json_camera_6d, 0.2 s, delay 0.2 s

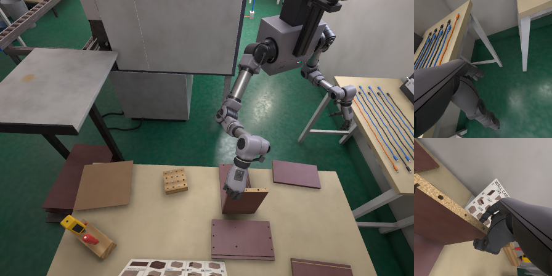R 106 224 874, -27 58 76, -11 77 -63, 22, tips 15 21 124, 23 72 125, 5 43 72, -11 40 64, -27 38 58. L 880 -106 1415, -15 45 88, -53 -79 32, 96, tips 15 12 123, 26 -104 125, 5 -106 125, -16 -106 122, -40 -102 103. Base. Camera 1855, 3 -61 -79
{"right": {"position": [0.106, 0.224, 0.874], "rotation": [0.956, 0.255, 0.144, -0.111, 0.770, -0.628], "gripper": 0.022, "thumb": [0.015, 0.021, 0.124], "index": [0.023, 0.072, 0.125], "middle": [0.005, 0.043, 0.072], "ring": [-0.011, 0.040, 0.064], "little": [-0.027, 0.038, 0.058]}, "left": {"position": [0.880, -0.106, 1.415], "rotation": [-0.837, 0.417, -0.354, -0.527, -0.788, 0.319], "gripper": 0.096, "thumb": [0.015, 0.012, 0.123], "index": [0.026, -0.104, 0.125], "middle": [0.005, -0.106, 0.125], "ring": [-0.016, -0.106, 0.122], "little": [-0.040, -0.102, 0.103]}, "base": [0.000, 0.000, 0.000]}

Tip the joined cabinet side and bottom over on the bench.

{"right": {"position": [0.106, 0.221, 0.869], "rotation": [0.956, 0.255, 0.144, -0.111, 0.770, -0.628], "gripper": 0.021, "thumb": [0.015, 0.022, 0.124], "index": [0.022, 0.072, 0.125], "middle": [0.005, 0.043, 0.074], "ring": [-0.012, 0.040, 0.065], "little": [-0.027, 0.037, 0.060]}, "left": {"position": [0.880, -0.106, 1.415], "rotation": [-0.837, 0.417, -0.354, -0.527, -0.788, 0.319], "gripper": 0.096, "thumb": [0.015, 0.012, 0.123], "index": [0.026, -0.105, 0.124], "middle": [0.005, -0.106, 0.125], "ring": [-0.016, -0.106, 0.122], "little": [-0.040, -0.101, 0.103]}, "base": [0.000, 0.000, 0.000]}
